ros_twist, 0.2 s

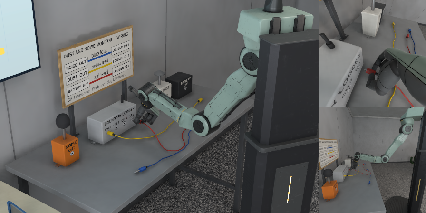R 715 254 38, 22 41 -89, 50 -83 -26, 4, tips 24 39 128, 25 69 131, 8 55 75, -14 52 67. Base. Camera -1298 892 1120, 85 -31 -42, -35 -94 0

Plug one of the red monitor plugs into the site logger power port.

twist: {linear: {x: 0.038, y: 0.029, z: -0.004}, angular: {x: -0.08, y: 0.11, z: -0.05}}
gripper: {position: 0.000}
thumb: {thumb_x: 0.000, thumb_y: 0.000, thumb_z: 0.000}
index: {index_x: 0.000, index_y: 0.000, index_z: 0.000}
middle: {middle_x: 0.000, middle_y: 0.000, middle_z: 0.000}
ring: {ring_x: 0.000, ring_y: 0.000, ring_z: 0.000}
cmd_vel: {linear: {x: 0.000, y: 0.000}, angular: {z: 0.00}}
